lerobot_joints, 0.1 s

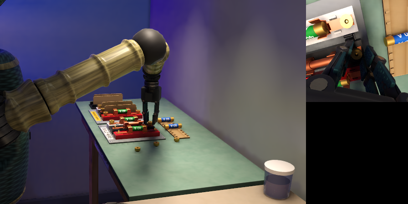R joints 113 -2 61 77 -59 -70 16, 765 230 59, 0 -1 -100, 77 -63 1, 26. Torso joints 563. Base. Camera -19 -1398 621, 42 87 -26, 90 -43 3
{"j1.pos": 113.4, "j2.pos": -1.6, "j3.pos": 61.2, "j4.pos": 76.8, "j5.pos": -58.8, "j6.pos": -69.8, "j7.pos": 15.9, "grip.pos": 23, "t1.pos": 563.2, "forward.pos": 0.0, "left.pos": 0.0, "turn_left.pos": 0.0}

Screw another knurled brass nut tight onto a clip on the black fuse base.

{"j1.pos": 111.0, "j2.pos": -0.5, "j3.pos": 64.5, "j4.pos": 76.9, "j5.pos": -62.8, "j6.pos": -72.0, "j7.pos": -9.0, "grip.pos": 23, "t1.pos": 563.8, "forward.pos": 0.1, "left.pos": 0.0, "turn_left.pos": 0.0}
